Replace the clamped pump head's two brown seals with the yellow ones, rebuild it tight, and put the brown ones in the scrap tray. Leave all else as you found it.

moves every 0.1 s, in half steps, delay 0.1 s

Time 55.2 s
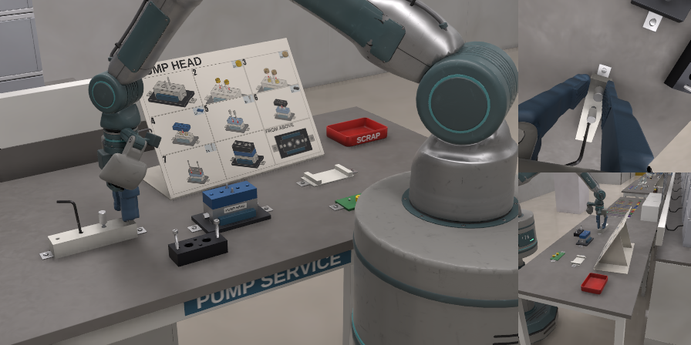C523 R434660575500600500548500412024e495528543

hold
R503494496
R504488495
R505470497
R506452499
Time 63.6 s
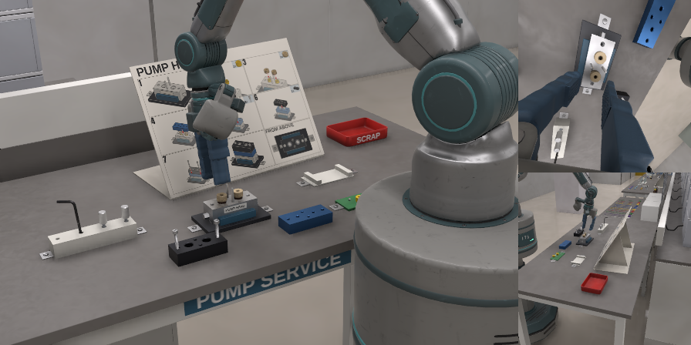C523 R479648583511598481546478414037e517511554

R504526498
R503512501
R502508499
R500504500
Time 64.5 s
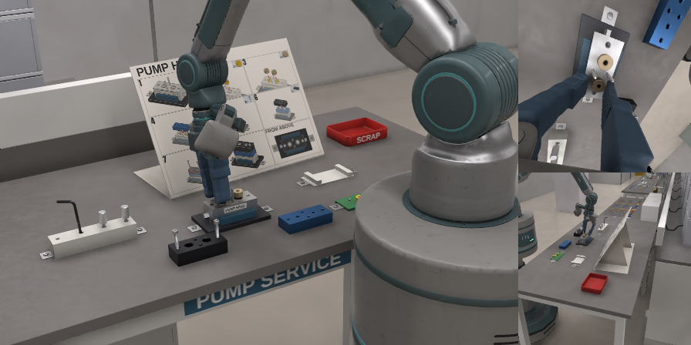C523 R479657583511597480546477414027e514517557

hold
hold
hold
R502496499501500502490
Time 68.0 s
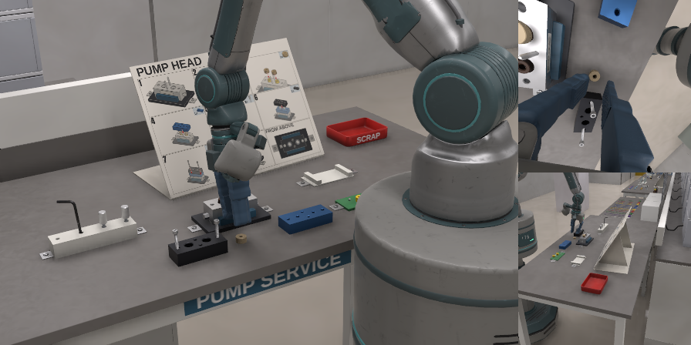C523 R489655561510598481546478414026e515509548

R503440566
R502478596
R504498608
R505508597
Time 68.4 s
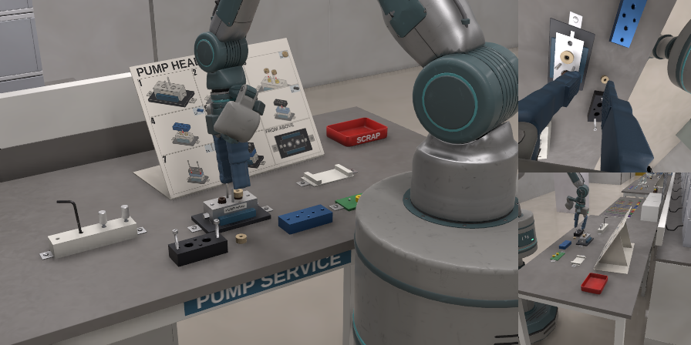C523 R489645576511597480546477414038e523504549

R505506571
R503504537
R502500512
hold
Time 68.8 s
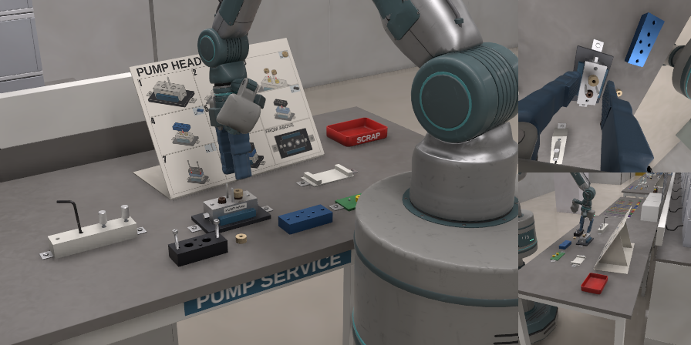C523 R490647588511597479546477414038e523509557

R502496499
hold
R504512498501500502489
R504540495
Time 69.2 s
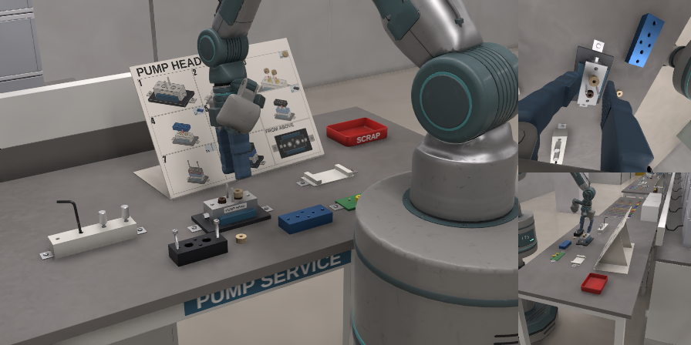C523 R489647589511597480546477414038e523509557

R504550495
R502538499
R500518500
R503510501
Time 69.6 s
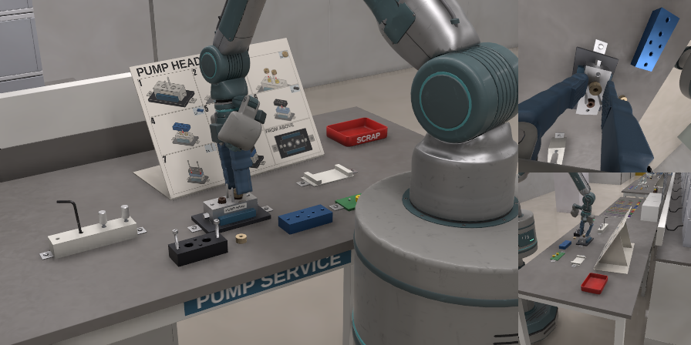C523 R490655588511597480546477414027e520514560

R501506502
hold
hold
hold
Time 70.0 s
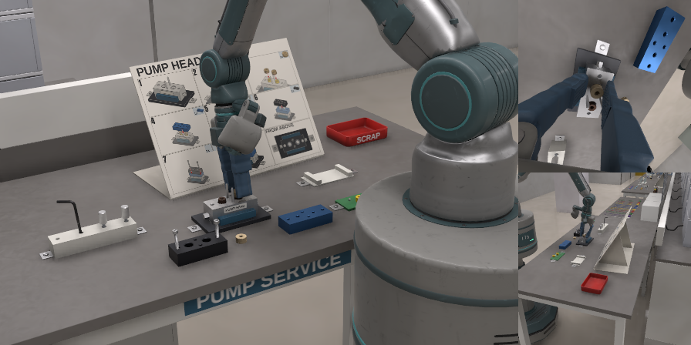C523 R489657589510597480546477414027e520515561

R503498496502500499485
hold
hold
hold
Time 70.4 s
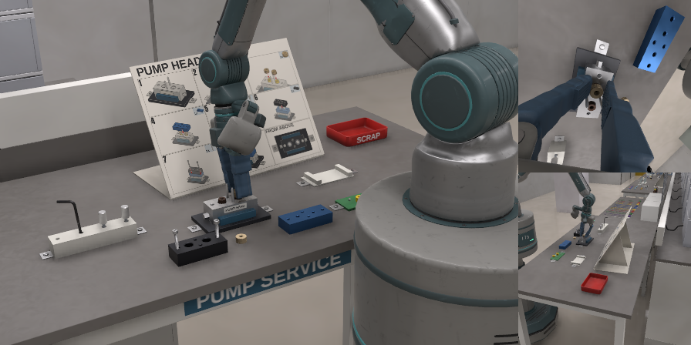C523 R489657588511598481546478414020e519515561

hold
hold
hold
R502496499500500500490
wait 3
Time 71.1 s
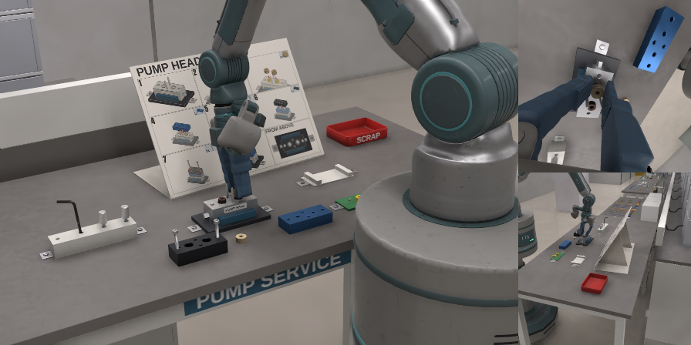C523 R489657588511597481546478414019e519515561

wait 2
R504476498
R504452495
R514436484
R525440465
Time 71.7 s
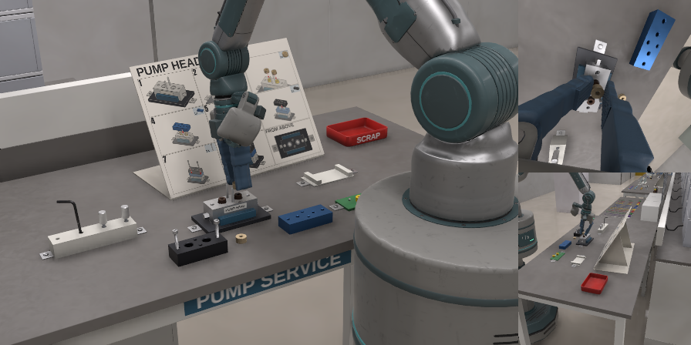C523 R490651588511598481546478414019e521512559

R541460440
R553484423
R554514422498500501500
R544536437
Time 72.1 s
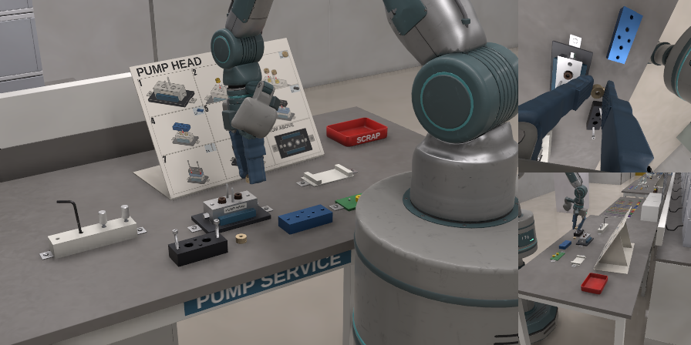C523 R498645576511598481546479414019e527502551

R527568461
R513588482
R504590495
R502572499
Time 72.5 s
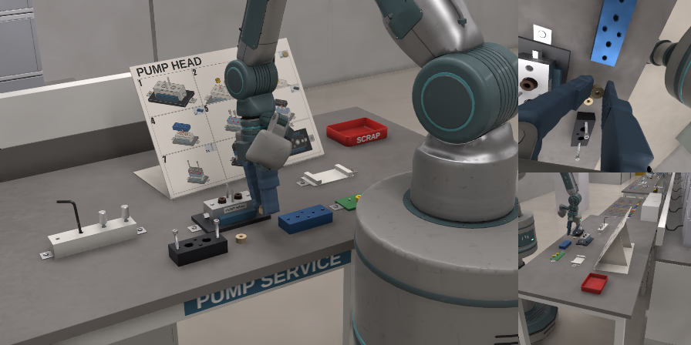C523 R502660569511597480546477414019e523507554

R502546499
R504526498503500501510
R502510499501500502507
hold
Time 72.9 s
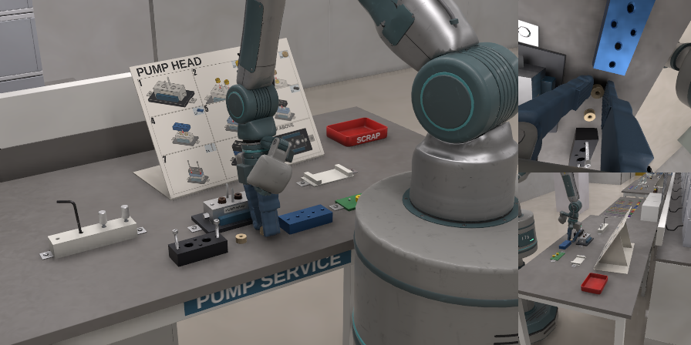C523 R503669569511598481546478414019e517515559

R502498499500500500500
hold
hold
hold
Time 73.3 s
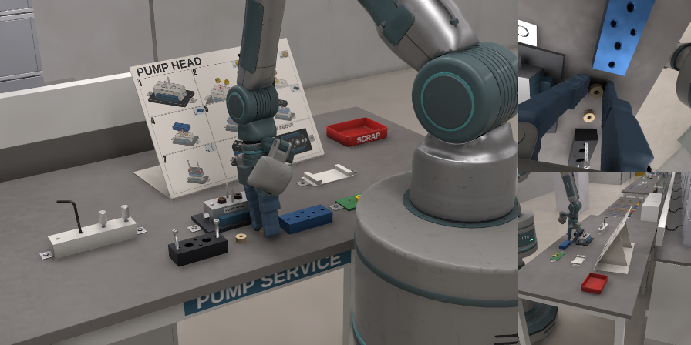C523 R503669569511598481547478414025e517515559

hold
R504494498
R504486495
R504464495
R503440496
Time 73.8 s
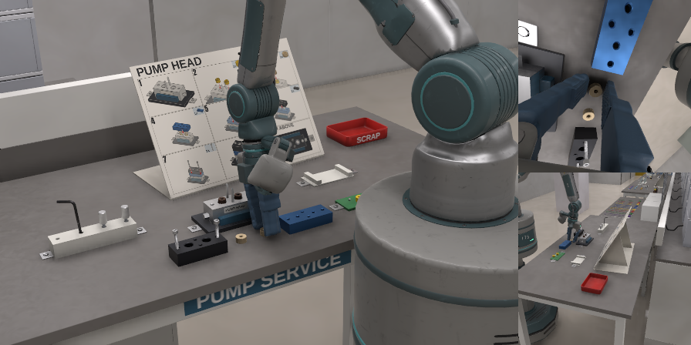C523 R503668569511597480546478414026e518515559

R502410499
R500394504497500499506
R484406526496500497500
R465436554496500497500
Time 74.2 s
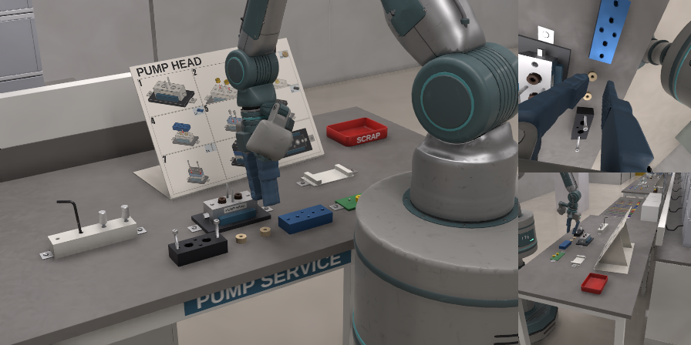C523 R502650569511597480547477414030e525503551

R448470579496500497500
R440494589496500497500
R452518572496500497500
R470530547
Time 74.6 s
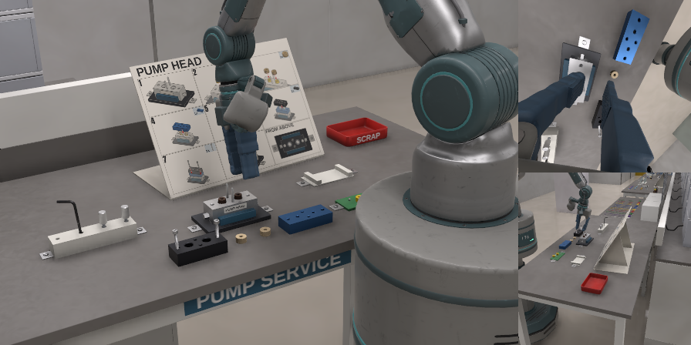C523 R492645585513597477546474415032e525506555

R488522520
R498506505
hold
hold
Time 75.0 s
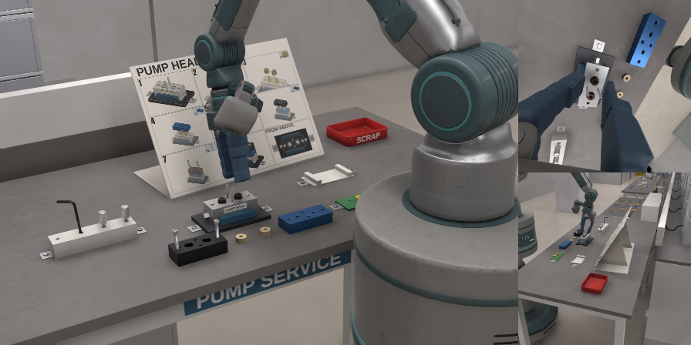C523 R489649589513596477546473415032e521512559

hold
R504524498500500500489
R505546497
R504546498498500501500
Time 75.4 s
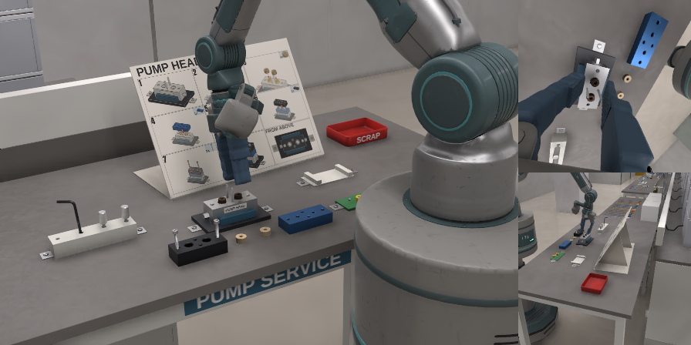C523 R489652589513596477546474415032e521513560

R502528499
R502520499
R502518499
R501512502
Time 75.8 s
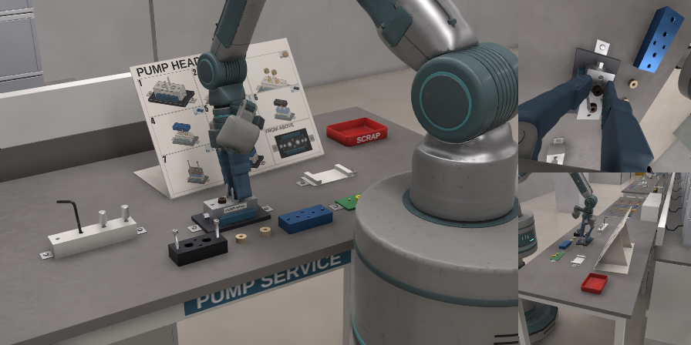C523 R489658589513596476546473415020e518518563

R502510499500500500492
hold
hold
hold
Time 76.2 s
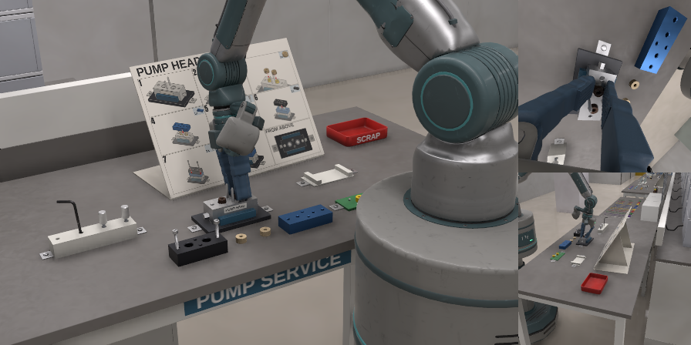C523 R489659589512597477546474415014e518518563

hold
hold
R502508499501500502497
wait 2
R508508503
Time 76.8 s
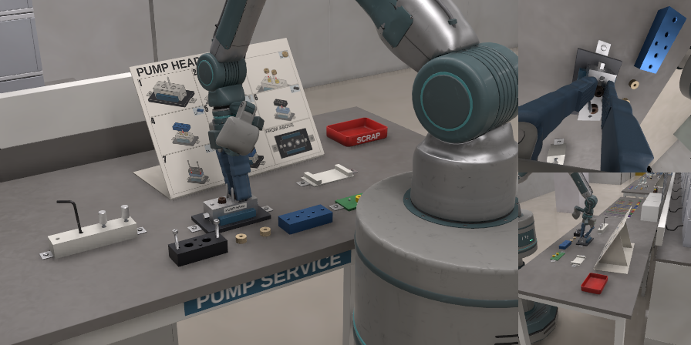C523 R489659589513596477546473415013e518518563

R514506506
R520506508
R522506509500500500494
R514500506
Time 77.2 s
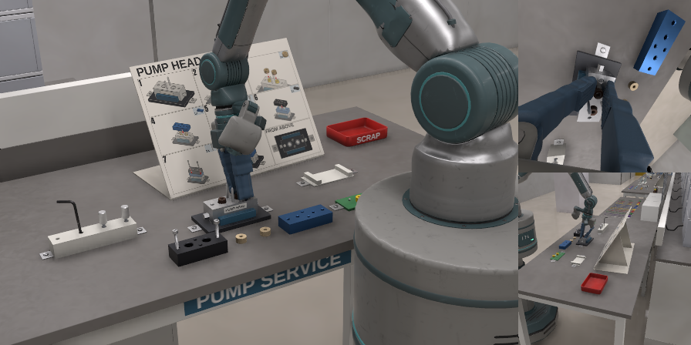C523 R490659590512596477546474415014e519518564

R506496499
R500490496
R500482496
R501462497
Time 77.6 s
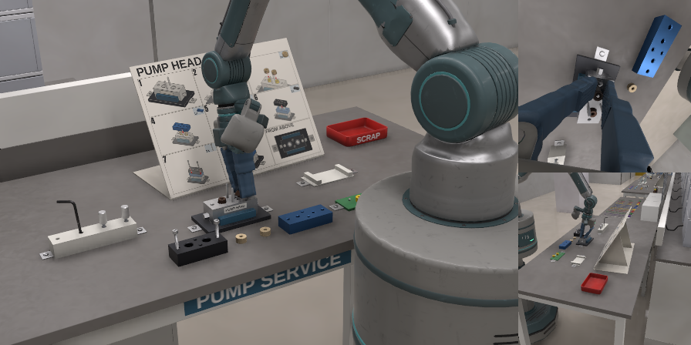C523 R491658591513596477546473415014e520517564

R505444502503500501500
R522430516505500502500
R542432534507500501500
R566454558506500499500
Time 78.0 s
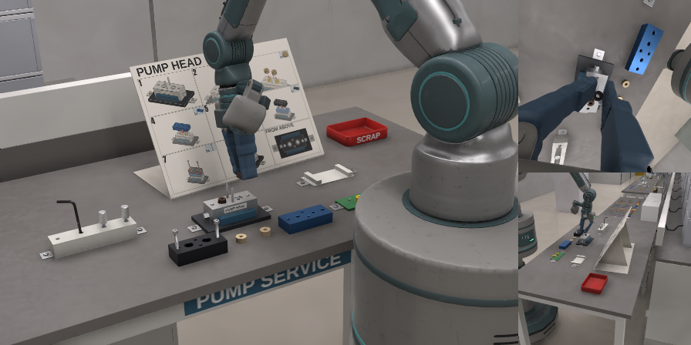C523 R493647593512597479546476415014e524511560

R579480574506500499500
R588498583506500499500
R590502582509500500500
R590502582509500500500
